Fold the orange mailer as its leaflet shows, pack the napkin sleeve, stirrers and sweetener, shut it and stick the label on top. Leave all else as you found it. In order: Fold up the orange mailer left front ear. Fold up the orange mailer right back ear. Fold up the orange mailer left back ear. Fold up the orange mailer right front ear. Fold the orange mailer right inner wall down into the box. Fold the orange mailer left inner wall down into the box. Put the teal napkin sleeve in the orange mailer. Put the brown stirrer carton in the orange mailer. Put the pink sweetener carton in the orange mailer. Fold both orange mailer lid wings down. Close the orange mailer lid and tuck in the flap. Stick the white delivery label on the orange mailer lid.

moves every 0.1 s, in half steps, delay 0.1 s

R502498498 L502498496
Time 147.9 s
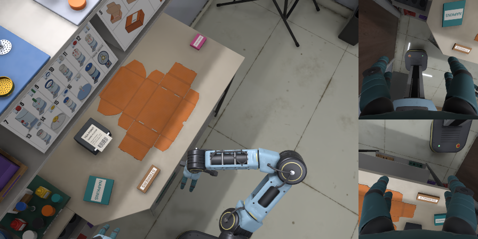C569 R525831317500600500471500404112t519434631i519566631m481566631r481434631e599758309 L450793247500600500529500596112t519566631i519434631m481434631r481566631e479753177

L502500498502500498500
L505508508506498494500
L512518525515496487500
L523532546524492478500
L536540567536488464500
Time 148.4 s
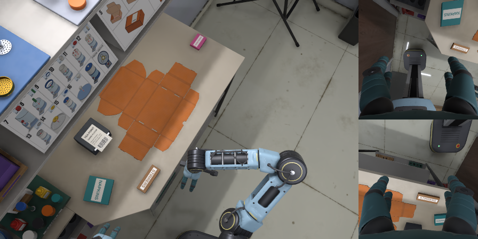C569 R525830318500600500471500404112t519434631i519566631m481566631r481434631e599758309 L450794249503600503528497596112t519566631i519434631m481434631r481566631e478754177

L548544589548480449500
L557538606557470434500
L560526620564458416500
L552506628567446398500
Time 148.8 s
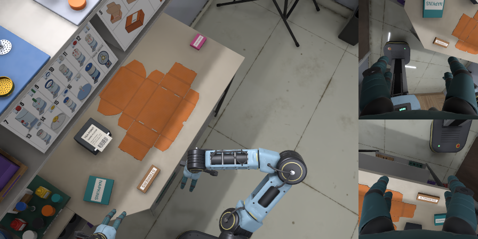C569 R525830318500600500471500404112t519434631i519566631m481566631r481434631e599758309 L457800262523594526516470594112t519566631i519434631m481434631r481566631e472761178

L527484628568430380500
L490464620564416360500
L439444600563406344500
L395422569567406342500
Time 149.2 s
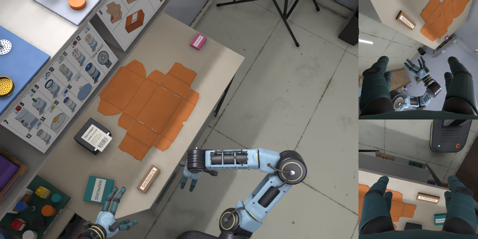C569 R525830318500600500471500404112t519434631i519566631m481566631r481434631e599758309 L463799284551553567461445574112t519566631i519434631m481434631r481566631e464778176

L364398529575406363500e475640448
L351382486573406391500e484614437
L349392446558404418500e491596429
R502498496 L359426414531406432500e497584426
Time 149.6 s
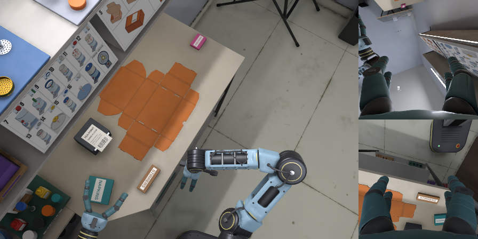C569 R524830318500600500471500404112t519434631i519566631m481566631r481434631e599758309 L445783293525486596405479522112t519566631i519434631m481434631r481566631e460799169

L375480391500414436500e501580422
L388546370471428430500e508578412
L396620345445448416500e515574401
L412678322433468397500e521566389
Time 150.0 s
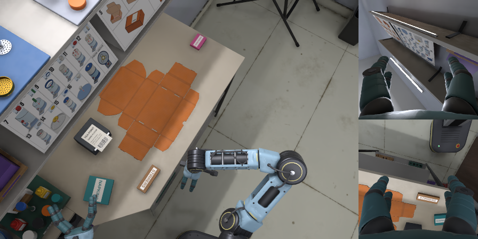C569 R525830317500600500471500404112t519434631i519566631m481566631r481434631e599758309 L423775278470477593405514473112t519566631i519434631m481434631r481566631e460811157

L443710306432486385500e528554382
L491710299436504381500e534542380
L539684302444518386500e540532384
L581644309453530395500e543522393
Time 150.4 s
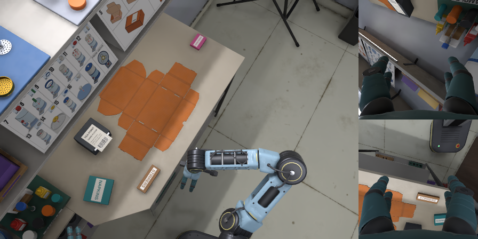C569 R524830317500600500471500404112t519434631i519566631m481566631r481434631e599758309 L411806249459530586430551450112t519566631i519434631m481434631r481566631e464820139

L502498496500500500500
hold
hold
hold
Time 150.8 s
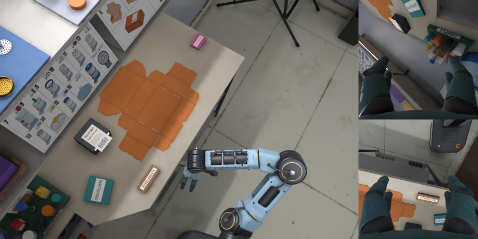C569 R525830317500600500471500404112t519434631i519566631m481566631r481434631e599757309 L413813243467540585437558448112t519566631i519434631m481434631r481566631e466821135

hold
hold
B500498499
B501494498
B501487497
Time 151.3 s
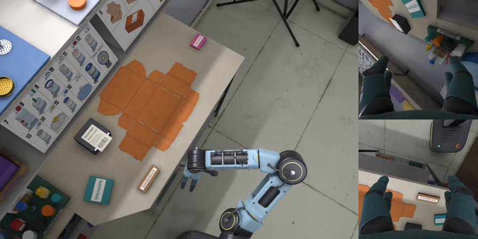C569 R525830318500600500471500404112t519434631i519566631m481566631r481434631e599758309 L413813243467540585437558448112t519566631i519434631m481434631r481566631e466821135

B501480496
B501473495
L506498504 B502467493
B503461492
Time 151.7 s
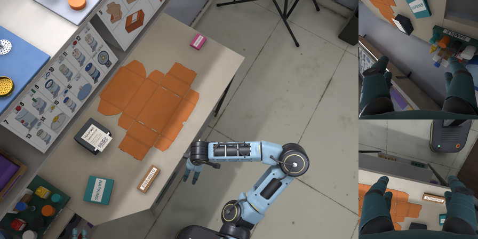C569 R528830327500600500470500405112t519434631i519566631m481566631r481434631e602758316 L416813253468540586436558449112t519566631i519434631m481434631r481566631e467821143

B503456491
B503451491
B503446490
B503442489
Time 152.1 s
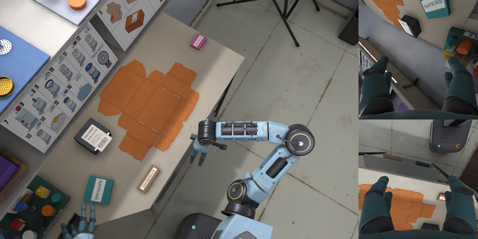C569 R536830346500600500467500405112t519434631i519566631m481566631r481434631e609758333 L421813276470540586435558450112t519566631i519434631m481434631r481566631e469821163

B503438487
B503435487
B504433487
B504432487
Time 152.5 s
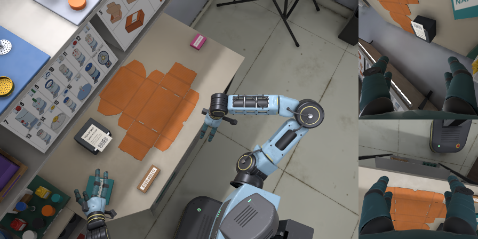C569 R548830373500600500464500407112t519434631i519566631m481566631r481434631e620758356 L431813307473540587433558453112t519566631i519434631m481434631r481566631e474821192

B504431486
B504430486
B504431486
B504432487
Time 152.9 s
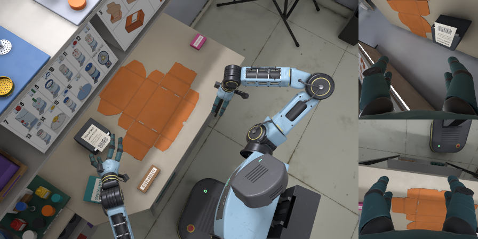C569 R561830402500600500460500408112t519434631i519566631m481566631r481434631e633758382 L442813341477541588431558456112t519566631i519434631m481434631r481566631e481821223

B504433487
B504435487
B503438488
B503442489
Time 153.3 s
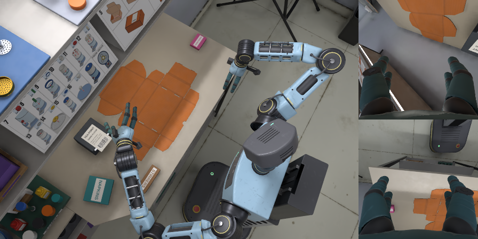C569 R576830429500600500457500410112t519434631i519566631m481566631r481434631e646758406 L454813373480541589430558458112t519566631i519434631m481434631r481566631e489821254

B503446490
B503451490
B502456491
B502461492
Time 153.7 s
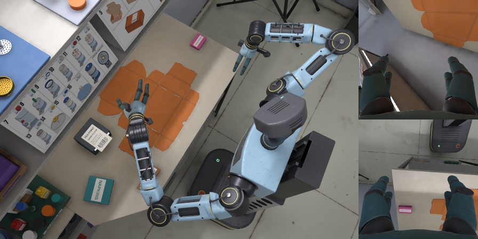C569 R588830450500600500454500411112t519434631i519566631m481566631r481434631e658758426 L465813397483541590429558460112t519566631i519434631m481434631r481566631e496821278

B502467494
B502473495
B502479496
B501486497
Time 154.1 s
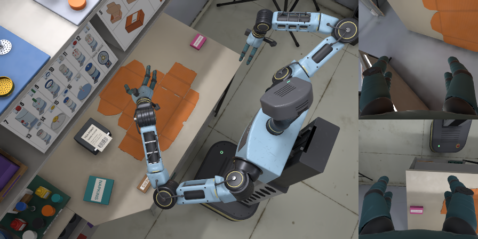C569 R596831463500600500452500412112t519434631i519566631m481566631r481434631e666758438 L471813412484541590428558462112t519566631i519434631m481434631r481566631e501821294

B500493499
hold
hold
hold
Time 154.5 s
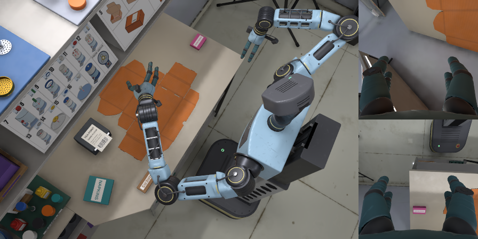C569 R597830465500600500452500412112t519434631i519566631m481566631r481434631e668758441 L473813414485541590428558462112t519566631i519434631m481434631r481566631e502821298

hold
hold
hold
hold
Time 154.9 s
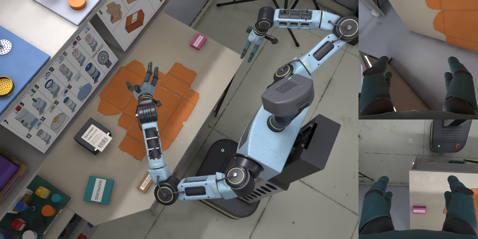C569 R597830465500600500452500412112t519434631i519566631m481566631r481434631e668758441 L473813414485541590428558462112t519566631i519434631m481434631r481566631e502821298

hold
R466502472483496507500t500507500i500493500m500493500r500507500 L517514461495510486500t500493500i500507500m500507500r500493500
R431508447467492514500t500512500i500488500m500488500r500512500 L533530426490522471500t500488500i500512500m500512500r500488500
R403512427452490521500t500511500i500489500m500489500r500511500 L547544397487530459500t500489500i500511500m500511500r500489500
R393514417446488522500t500505501i500491502m500491502r500510502 L552550383485534455500t500494501i500510502m500510502r500490502
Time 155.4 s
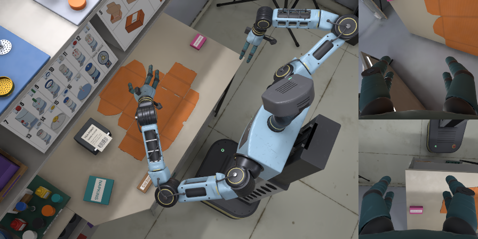C569 R593831462498600493454493412103t519441632i519560632m481560632r481440632e667759445 L475814410490543590430561463103t519559631i519440632m481440632r481560631e503822295

R389514414444488524500t500502500i500498500m500498500r500502500e445586599 L554552379485536453500t500498500i500503500m500503500r500497500
R390514412442488524500t500507501i500490501m500490501r500510501 L556552379485538453500t500493501i500510501m500510501r500490501
R387516414442488524500t500517500i500475500m500475500r500524500 L556552379485538451500t500484500i500524500m500524500r500476500
R387516414442488524500t500501500i500498500m500498500r500502500 L556552379485538451500t500498500i500503500m500503500r500497500
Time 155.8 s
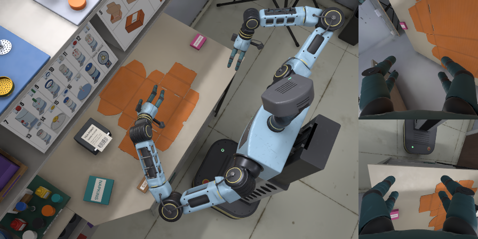C569 R576833448489593464462463415087t519448632i519551632m481551632r481449632e658772460 L484823393517548586440575470086t519552632i519449632m481449632r481551632e507824282

R387516414442490526500t500493499i500509498m500509498r500491498 L556552379485538451500t500507499i500491498m500491498r500509498
R387516414442490526500 L556552381485538451500
R386516412444490524500 L556554383485538453500
R386516410444490524500 L552560389485536455500
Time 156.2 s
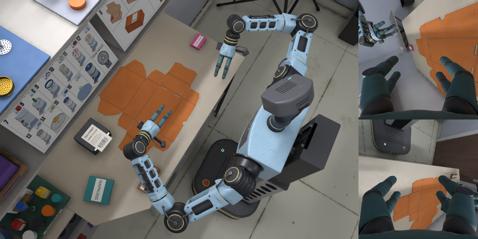C569 R559835434482575437473434430085t519448632i519550632m481550632r481450632e645803471 L493831375545546577456586474084t519552632i519451632m481451632r481549632e512825272

R386520410446488524500e388634472 L540572412488528465500e520508475
R391526415448490523500 L528580440492520475500e517512487
R414546432459492519500 L518564465
R441564452471494514500
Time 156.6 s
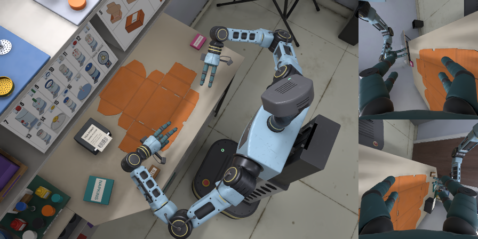C569 R541838420479550416485414452089t519447631i519553631m481553631r481447631e628827468 L501842360565538566471592475089t519553631i519447631m481447631r481553631e516827267

R468558472 L507516492498504498500
hold
hold
hold
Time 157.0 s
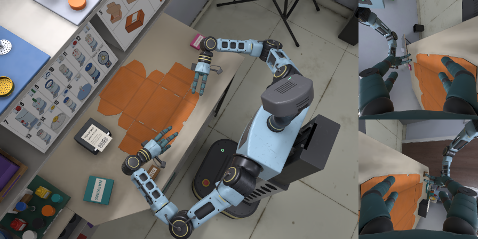C569 R534846413480538410492407463090t519447631i519553631m481553631r481447631e621835463 L502847358568537563473593475089t519553631i519447631m481447631r481553631e517828267

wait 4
R504498500
L504498500
hold
hold
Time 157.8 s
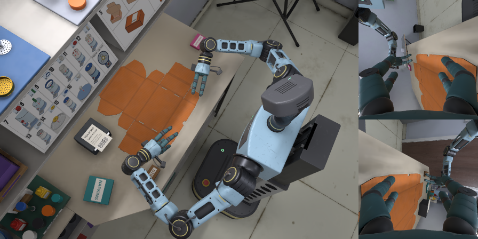C569 R534846413479538410492408463090t519447631i519553631m481553631r481447631e621836463 L502847358568537563473593475089t519553631i519447631m481447631r481553631e517828267

L502498498
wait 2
R502526498 L502526498
R502552498 L502554498
R502566498498500500500 L502568498
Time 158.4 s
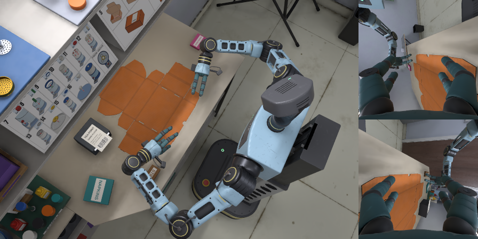C569 R534848413479538410492408463090t519447631i519553631m481553631r481447631e621836462 L502848358568537563473593475089t519553631i519447631m481447631r481553631e517828267

R504562498 L506562498500498500500
R512544501500496500500 L520542497500496500500
R522522501500494500500 L536522494500492500500
R530510502502490500500 L551508491500490502500
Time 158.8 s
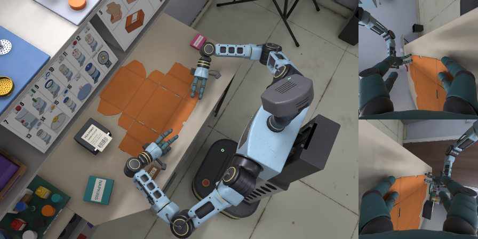C569 R534857413480537409492407464088t519449632i519553631m481553631r481449631e622839460 L503857358567537564473593475089t519553631i519447631m481447631r481550631e519831268

R534504502500488500500t500497499 L557504490500490500500r500504500
R534504504500488500500t500495499r500495500 L559502492500488500500r500506499
R534502506500488498500r500493499 L559502492500488498500e523468451
R534502506500488498500t500496499 L561502492500488498500t500503499r500508499
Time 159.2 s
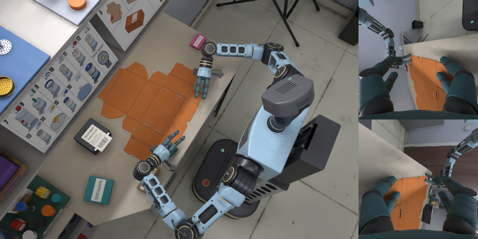C569 R539857414485537408495407463088t518449631i519553631m481553631r481452632e624838461 L511857357563538568474593473087t518551632i519447631m481447631r481548631e523828261

R534502504500488498500r500491499 L557498490500490498500r500509499
R526502504 L533480480t500504499r500510499
R516504501t500496499r500490498 L504462466500498498500t500504499r500510499
Rt501495499r500489498 L468456442502502496500t500502500r500510499
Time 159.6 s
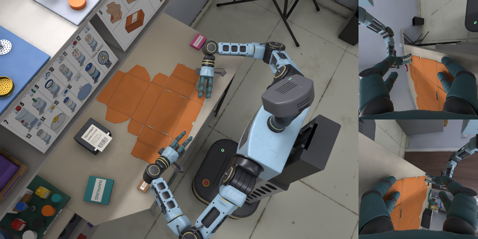C569 R543857415490538408496407463088t518448631i519553631m481553631r481452632e625837461 L518856355559537571476593472090t518554631i519447631m481447631r481553631e526822254

Rr500488497 L445462422504504494500t500499500r500501499
Rr500487497 L452476433r500496500
Rr500486497 L471486458
Rt500494499r500485497 L489492483502502498500
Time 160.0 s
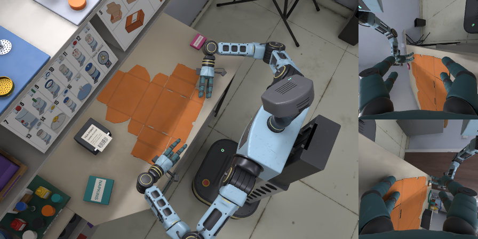C569 R544857415491538408497407463089t519448631i519553631m481553631r481451632e625837461 L511851345561535571477594474090t518554631i519447631m481447631r481556631e527815250

Rr500485497 L498496496
Rr500484496
Rr500483496
Rt500494499 L502502502
Rr500482496 L498516502506500494500
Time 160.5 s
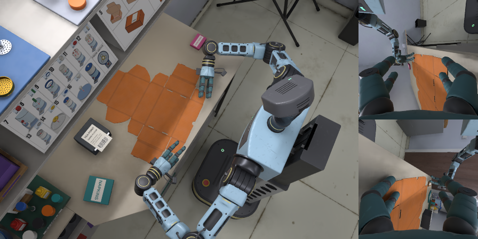C569 R544857414491538408497407463089t519448631i519553631m481553631r481451632e625837461 L510850343562534571478594475090t518553631i519447631m481447631r481554631e527814249

L496532502511500489500
Rr500481495 L496540502511500489500
Rr500480495 L500538502
Rt500494499 L505524508
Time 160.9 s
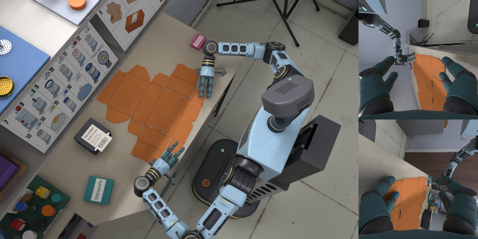C569 R544857414491538408497407463089t519447631i519553631m481553631r481450632e625837461 L510854343563528572482596479090t518553631i519447631m481447631r481554631e527819251

Rr500479494 L509512515
L511504519500500500500
Rr500478494 L511500519
L509490517t500501500r500501500
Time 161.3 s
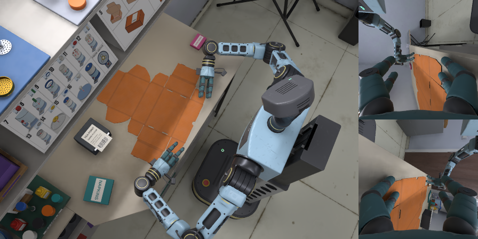C569 R544857414491538408497407463090t519447631i519553631m481553631r481450632e625837461 L510857345564526573483596480088t518552631i519447631m481447631r481552631e528823253

L509476513
Rr500478493 L511460517
Rr500477493 L512446523e492480495
L518438533r500494502
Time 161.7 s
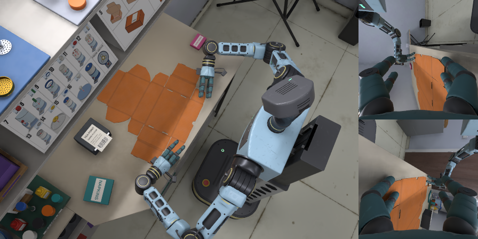C569 R544857414491538408497407462090t519446631i519553631m481553631r481449631e625837461 L511855346563527573482596479089t518553631i519447631m481447631r481558630e527822253

Rr500477493 L521440540r500491503
Rt500496499r500477493 L511458515r500488503
Rr500477493 L495486484r500486503
L483534461r500489502
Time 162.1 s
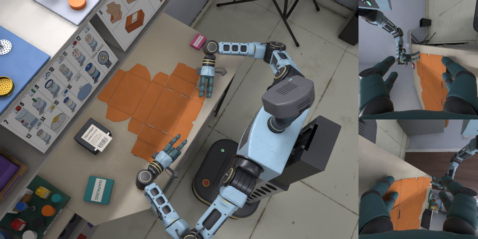C569 R544857415490539408496408462091t519446631i519553631m481553631r481448631e626836462 L512846350563528573482596478089t518553631i519447631m481447631r481558630e526818252

Rr500476493 L479570456r500499500
Rt500497500r500475493 L493568483r500503499
L511540515
L520496535
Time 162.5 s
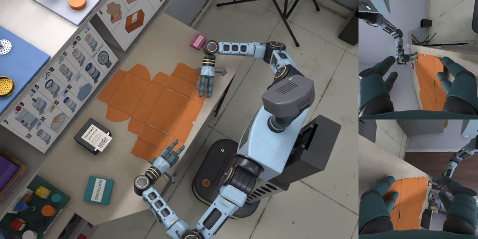C569 R544857415490538408497408462091t519446631i519553631m481553631r481449631e626837462 L510853345563526573483597480089t518553631i519447631m481447631r481550631e527820252

Rr500475492 L521462542r500502500
Rr500474492 L523442546e488492505
Rt500498499 L528440556r500496502e485500511
L535450569e485516521
